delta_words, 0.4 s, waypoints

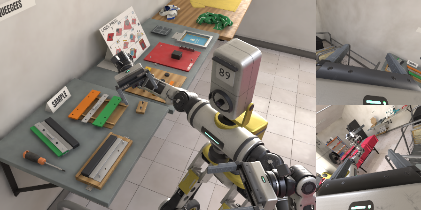R -29 651 859, 41 10 -91, -85 40 -34, 110. L 178 603 423, -99 7 -12, -12 -2 99, 110. Base. Camera 1861, 3 63 77, 100 -5 0

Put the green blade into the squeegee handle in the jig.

R left 1 tipaway 0 L left 1 tipaway 0 B524498426
